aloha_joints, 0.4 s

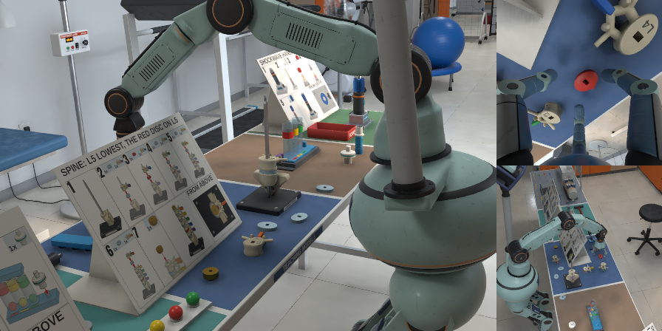R joints -12 55 69 -2 49 7, 589 135 44, -1 0 -100, 99 12 -1, 71, tips 0 -43 147, 38 22 146, -38 21 146. Torso joints 272. Base. Camera -329 1204 590, 46 -83 -32, -88 -47 -5
[-0.214, 0.952, 1.210, -0.040, 0.853, 0.115, 0.50, 0.000, -0.043, 0.147, 0.038, 0.022, 0.146, -0.038, 0.021, 0.146, 0.272, 0.000, 0.000, 0.000]

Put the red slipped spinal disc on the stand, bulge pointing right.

[-0.216, 0.955, 1.222, -0.040, 0.833, 0.121, 0.50, 0.000, -0.044, 0.147, 0.038, 0.022, 0.147, -0.038, 0.021, 0.146, 0.272, 0.000, 0.000, 0.000]
